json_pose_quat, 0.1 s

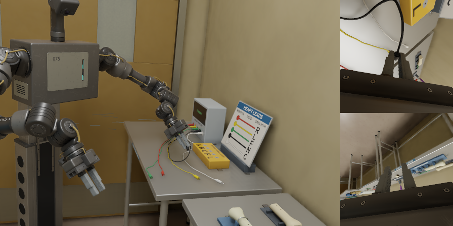R 682 -280 174, 62 18 -76, -28 96 0, 24. L 549 387 116, 69 6 -72, 69 25 68, 11. Base. Camera 1401 -898 688, -58 77 -26, 78 62 9
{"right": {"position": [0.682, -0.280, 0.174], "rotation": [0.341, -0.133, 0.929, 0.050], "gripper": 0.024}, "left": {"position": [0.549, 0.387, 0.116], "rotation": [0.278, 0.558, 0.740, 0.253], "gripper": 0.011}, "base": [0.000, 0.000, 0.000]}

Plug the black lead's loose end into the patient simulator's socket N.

{"right": {"position": [0.681, -0.280, 0.174]}, "left": {"position": [0.532, 0.400, 0.119], "rotation": [0.243, 0.605, 0.701, 0.289], "gripper": 0.000}}
